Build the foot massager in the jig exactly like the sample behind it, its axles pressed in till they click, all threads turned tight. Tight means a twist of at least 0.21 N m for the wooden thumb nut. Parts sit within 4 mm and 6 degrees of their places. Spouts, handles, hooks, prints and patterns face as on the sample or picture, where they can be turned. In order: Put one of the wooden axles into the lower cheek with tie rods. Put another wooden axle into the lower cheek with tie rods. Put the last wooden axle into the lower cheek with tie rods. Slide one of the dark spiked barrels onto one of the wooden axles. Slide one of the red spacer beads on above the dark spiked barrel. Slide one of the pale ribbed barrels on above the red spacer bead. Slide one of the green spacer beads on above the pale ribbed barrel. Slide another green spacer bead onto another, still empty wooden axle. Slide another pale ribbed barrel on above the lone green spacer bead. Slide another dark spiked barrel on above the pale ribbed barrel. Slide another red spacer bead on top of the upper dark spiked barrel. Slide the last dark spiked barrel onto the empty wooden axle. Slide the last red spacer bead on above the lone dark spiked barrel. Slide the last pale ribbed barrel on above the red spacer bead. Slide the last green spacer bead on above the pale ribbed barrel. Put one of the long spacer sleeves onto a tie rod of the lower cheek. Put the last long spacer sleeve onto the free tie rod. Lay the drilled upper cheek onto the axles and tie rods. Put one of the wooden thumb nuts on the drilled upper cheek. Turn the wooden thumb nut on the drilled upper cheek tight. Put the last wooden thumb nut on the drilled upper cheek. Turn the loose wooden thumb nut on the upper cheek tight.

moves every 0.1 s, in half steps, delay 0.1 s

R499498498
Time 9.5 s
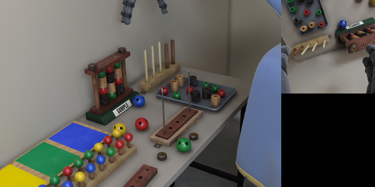C527 R490622654501600500415501448152t500408677i515590678m485590678e604537635

R499494498
R499484498e496488501
R501470496e497472503
R501456496e497462503
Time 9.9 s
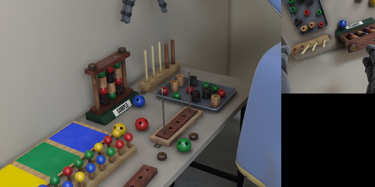C527 R490620654501600500415500448152t500408677i515590678m485590678e604536635

R499450496e495460497
R499446498e494458493
R499452498e495460497
R499458496e494462502
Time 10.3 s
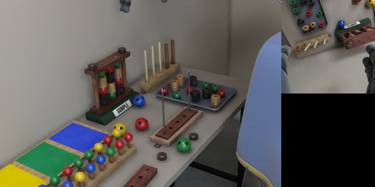C527 R490610654501600500415500448152t500408677i515590678m485590678e604526634

R499460496e495462503
R499456496e496460501
R501456498e496460501
R501456498e496462501
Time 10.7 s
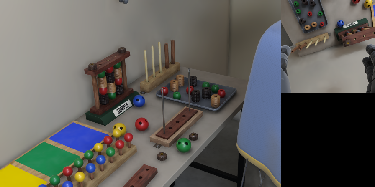C527 R490600654501600500415500448152t500408677i515590678m485590678e604517634

R499458496e494464502
R499458496e494462502
R499460496e495462503
R499466498e496464509
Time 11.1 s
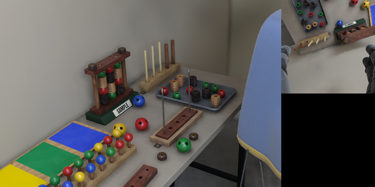C527 R490591654501600500415501448152t500408677i515590678m485590678e604508633

R499478498e497474513
hold
hold
hold
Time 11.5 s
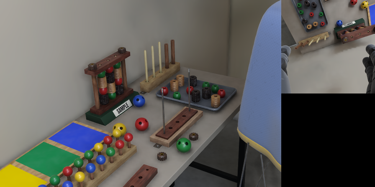C527 R490588654501600500415500448152t500408677i515590678m485590678e604502635

hold
R501496496
B499501501
B494506504
B487514510
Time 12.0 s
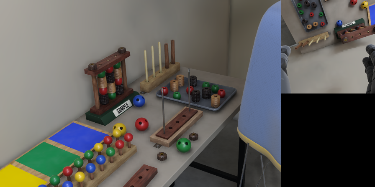C527 R490588654501600500415500448152t500408677i515590678m485590678e604502635

B478522516
B470530522
B464536526
B459541530
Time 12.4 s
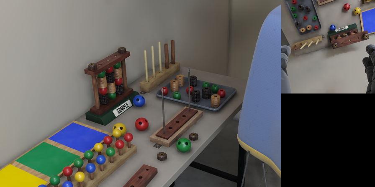C527 R482588636501600500417500444152t500408677i515590678m485590678e597502621

B455544532
B454546534
B455545533
B457543531
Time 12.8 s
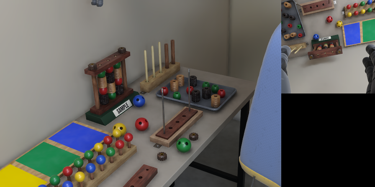C527 R467588596501600500423501436152t500408677i515590678m485590678e584502593

B460540529
B465535526
B473528520
B481520514
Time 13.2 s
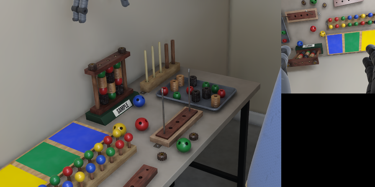C527 R457588558501600501429501430152t500408677i515590678m485590678e573502566

B489511508
hold
hold
hold
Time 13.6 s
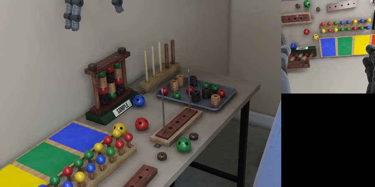C527 R454588546501600501431501428152t500408677i515590678m485590678e570503557

hold
hold
hold
hold
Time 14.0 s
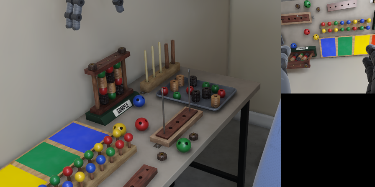C527 R455588547501600500431500428152t500408677i515590678m485590678e571502558

hold
R509508504
R520518511
R533532522500498500500
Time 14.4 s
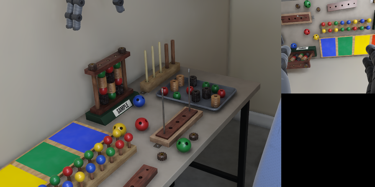C527 R455588547501600500431501428152t500408677i515590678m485590678e571502559

R543544530500496500500
R553556538500496500500
R561564544500494500500e543516584
R564568545500494500500e547518583
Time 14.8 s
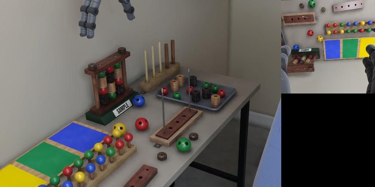C527 R464598554501600500432501427152t500408677i515590678m485590678e578505573

R564568545500494500500e546522579
R564568545500494500500e543526576
R562568546500496500500e542528572
R561566544500496500500e542528565
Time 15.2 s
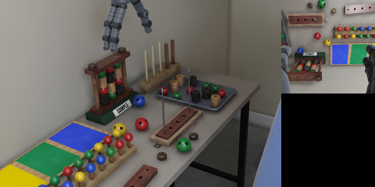C527 R478614565500600500436500423152t500408677i515590678m485590678e588509591

R559564542500496500500e540528558
R553556538500496500500
R545546531500496500500
R536538526
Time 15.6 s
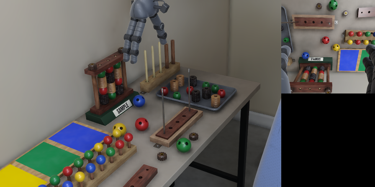C527 R491628575500600500438500421152t500408677i515590678m485590678e598515604

R528532520501498498500
R522522513501498498500
R514512507500498500500
R507504502
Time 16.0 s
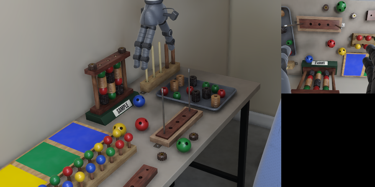C527 R498636580500600500440500420152t500408677i515590678m485590678e602518609

hold
hold
hold
hold
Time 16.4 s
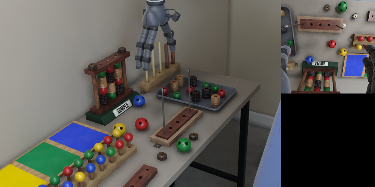C527 R499636581500600500440500420152t500408677i515590678m485590678e603519611

hold
R500496494
R500494494
Re498494494
hold
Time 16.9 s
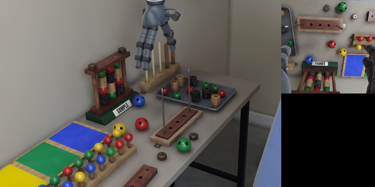C527 R499636580500600500440500420152t500408677i515590678m485590678e603518610

hold
R499502511500496500500t500502500i500498500m500498500
R497504528502490499500t500511500i500489500m500489500
R495508545502480499500t500512500i500488500m500488500
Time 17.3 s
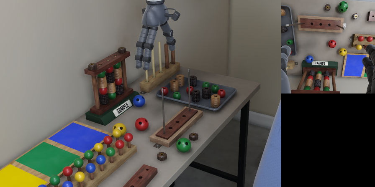C527 R498636582500600500442500419152t500410677i515588678m485588678e603518610

R493510553500470500500t500510499i500490499m500490499
R492510558501464502500t500508499i500490499m500490499
R492508558502462501500t500506500i500489500m500489500
R492508556504462501500t500506500i500488500m500488500
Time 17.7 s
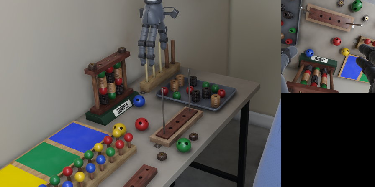C527 R497639595500600500462500407126t500424676i515572678m485572678e604519612

R491508554502464501500t500507500i500488500m500488500e495522522
R492508556502464499500t500507500i500488500m500488500e497536536
R495510559502462499500t500508500i500488500m500488500e496542540
R493510560502462501500t500508500i500488500m500488500e496530530
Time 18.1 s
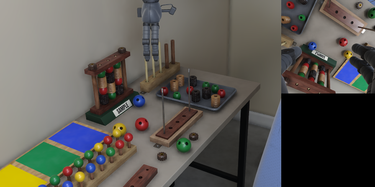C527 R495641608500600500490500401103t500433677i515558678m485558678e604523616

R492510558502464501500t500509500i500488500m500488500e497530528
R494508555504464501500t500509500i500488500m500488500e493534529
R492508556504462501500t500510500i500488500m500488500
R492508558502462499500t500509500i500488500m500488500
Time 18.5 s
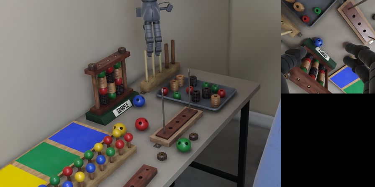C527 R494644621499600501518501402077t500444677i515543678m485543678e604530622

R492508558502462499500t500511500i500488500m500488500e491522515
R494510557502464501500t500512500i500489500m500489500e494532526
R492510558502464501500t500512500i500495500m500495500e493526520
R492508558502464501500t500512500i500496500m500496500
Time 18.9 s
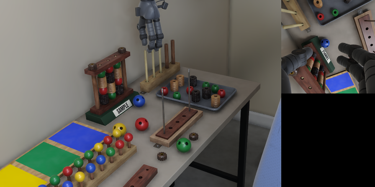C527 R492647634499600501545501411049t500457677i515529678m485529678e602534625

R492508556502462501500t500512500e487522512
R494508555502462501500t500503499i500496499m500496499e489532520
R494510557502464501500t500511496i500490497m500490497e486526516
R492510558504464501500t500503500i500498500m500498500e481516507
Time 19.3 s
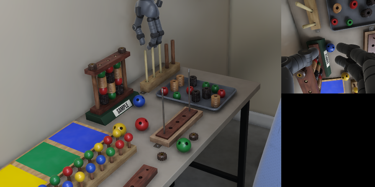C527 R491649647498600501568502427035t500468676i515525678m485525678e601538628

R492508556504462501500t500510498i500495499m500495499e480524511
R492508558502462499500t500499502i500505502m500505502e482534517
R494510557502464499500i500505501m500505501e481528513
R494514549502470501500
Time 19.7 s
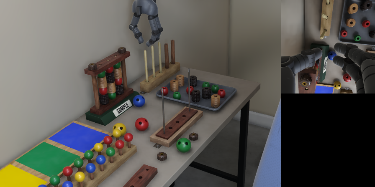C527 R489652661498600501586502449026t500475676i515523677m485523677e598542630

R494514541502478501500e485526512
R496512526t500499500e488532518
R499514513e492532519
R501508502e495522512
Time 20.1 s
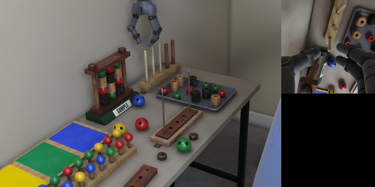C527 R488656669497600501592503461032t500472677i515526678m485526678e595547633

hold
hold
hold
R501512496500498500500
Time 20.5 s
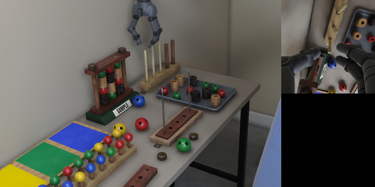C527 R488656669497600501592503460032t500472677i515526678m485526678e595549634

R500528494
R500548494
R500562494
R501576496
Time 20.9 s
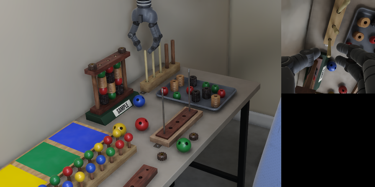C527 R488665668498600501592503461032t500472677i515527678m485527678e595552636

R501584496e497570536
R501578498e497574536
R502570499e494556524
R499554498
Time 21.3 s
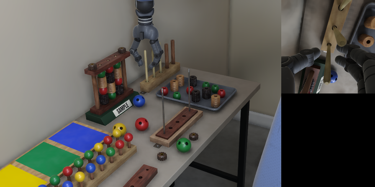C527 R488683668498600501592503461032t500472677i515527678m485527678e595564642

R501542496
R501528498
R501518498
R499506498
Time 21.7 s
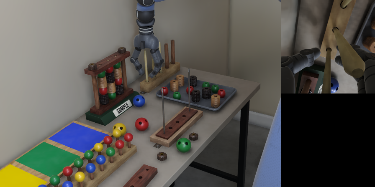C527 R488692668497600501592503461032t500472677i515527678m485527678e594570644

hold
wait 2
R501500496
R500500494
hold
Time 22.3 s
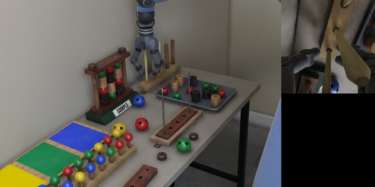C527 R488692668497600501592503461032t500472677i515527678m485527678e594571644

hold
hold
Rt500507499m500493498
Rt500508499m500492498
Rt500508499m500492498
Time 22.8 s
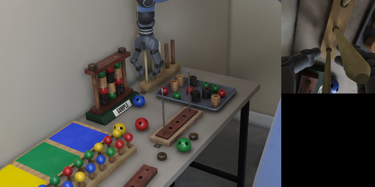C527 R488692668497600501592503461027t500476676i515527678m485523677e594571645

Rt500508498m500493497
R501498498502500499500t500508498m500493497
Rt500508498m500493497
Rt500507498m500494498
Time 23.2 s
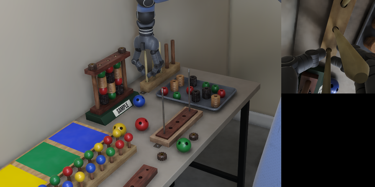C527 R488692668497600501592503461012t500486674i515527678m485514674e594570644

Rt500507498m500494498
Rt500506499
Rt500505500
Rm500494498
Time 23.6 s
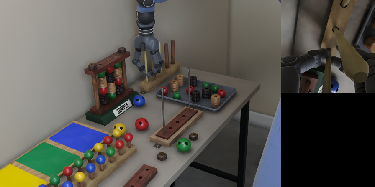C527 R488692668497600502592503461008t500489674i515527678m485513674e594570644

hold
R501498496
R501486496
R501468496
R501444496
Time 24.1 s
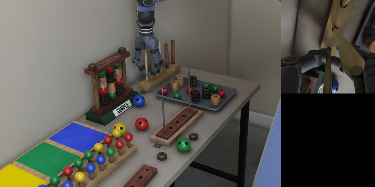C527 R488691668497600502592503461008t500489675i515527678m485513674e594570644

R500426492
R504414476
R507410457499498498500e507452480
R514420434499498496500e507452478
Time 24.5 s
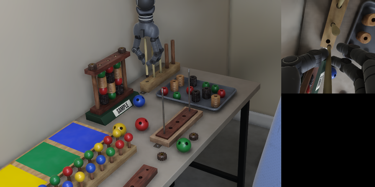C527 R489675665497600502592503461008t500490675i515527678m485513674e597563642

R516434417497498495500e508460481
R517452409497498495500e511470487
R520466402
R523488397499496498500
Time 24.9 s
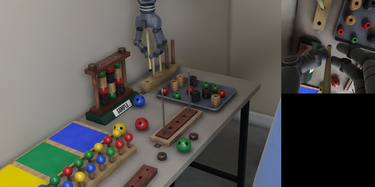C527 R493662647499600501593501463008t500489675i515527678m485513674e600552638

R522504395
R520518395498498499500
R520520394498496499500e498504501
R522520393e496502499
